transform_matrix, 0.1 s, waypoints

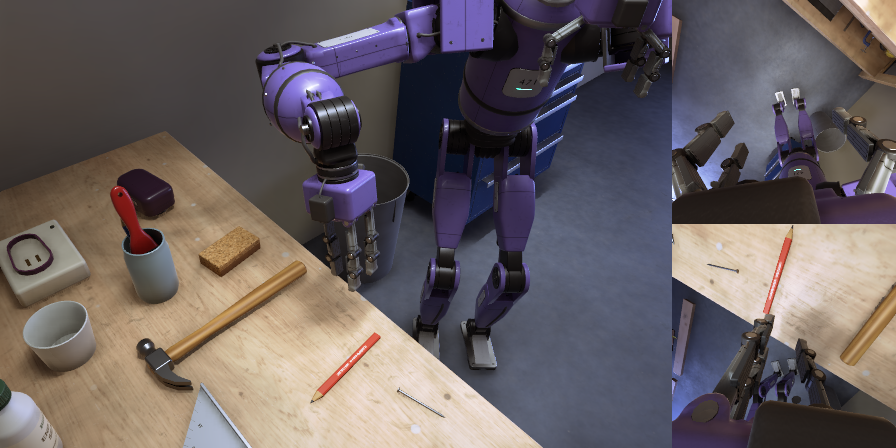R 591 -376 117, 22 13 -97, -47 -85 -23, 40. L 412 -11 369, 0 0 -100, 0 -100 0, 128. Camera 1200 -358 739, -75 -5 -66, -7 100 0
right matrix: 0.854 -0.471 0.223 0.591 -0.505 -0.853 0.132 -0.376 0.128 -0.226 -0.966 0.117; gripper: 0.040
left matrix: 1.000 0.001 0.002 0.412 0.001 -1.000 0.002 -0.011 0.002 -0.002 -1.000 0.369; gripper: 0.128

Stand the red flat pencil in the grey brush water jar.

right matrix: 0.832 -0.543 0.113 0.626 -0.551 -0.831 0.071 -0.363 0.055 -0.122 -0.991 0.105
left matrix: 1.000 0.001 0.000 0.413 0.001 -1.000 0.000 -0.011 0.000 0.000 -1.000 0.369
